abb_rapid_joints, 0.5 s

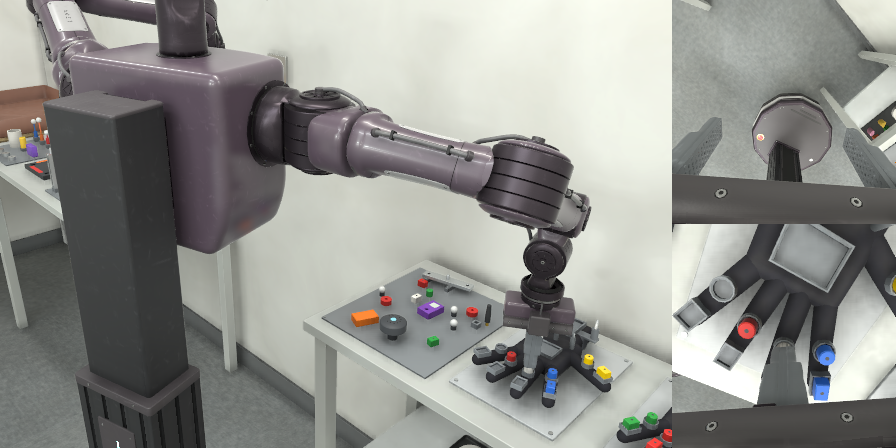R joints 90 99 -116 102 -64 -5 75, 296 -521 76, 0 0 -100, 28 -96 0, 0. L joints 146 53 -140 117 -76 27 166, 424 286 315, 0 0 -100, 39 -92 0, 110. Torso joints 799. Base. Camera -679 -684 747, 79 45 -41, 50 -87 1
T_ROB_R: MoveAbsJ [89.6,99.5,-116.0,101.9,-64.0,-5.2,75.0], vmax, fine, tool0;
T_ROB_R: g_MoveTo 0.0;
T_ROB_L: MoveAbsJ [146.1,53.4,-139.5,116.6,-75.9,26.7,165.5], vmax, fine, tool0;
T_ROB_L: g_MoveTo 110.0;
Set_torso [799.3];
Set_base [0.0,0.0,0.0];

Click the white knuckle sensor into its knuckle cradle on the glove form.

T_ROB_R: MoveAbsJ [90.3,98.2,-112.3,105.9,-68.7,-6.0,75.8], vmax, fine, tool0;
T_ROB_L: MoveAbsJ [146.1,53.5,-139.6,116.7,-75.9,26.6,165.5], vmax, fine, tool0;
